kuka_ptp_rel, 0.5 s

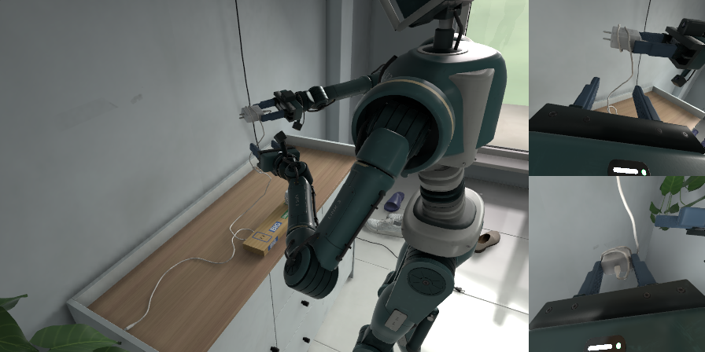R joints 60 48 -75 109 -153 0 -155, 525 -21 393, 52 85 -1, -82 49 -29, 50. L joints 18 41 -51 125 -33 -30 -116, 472 56 322, 85 -53 1, -53 -84 -13, 59. Torso joints 486. Base. Camera -104 895 809, 49 -71 -50, -84 -53 -8

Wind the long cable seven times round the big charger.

R: GRIP(40.2)
L: PTP_REL {A1 4.58, A2 -9.76, A3 -4.43, A4 -11.56, A5 -4.55, A6 1.12, A7 -3.87}
L: GRIP(50.5)
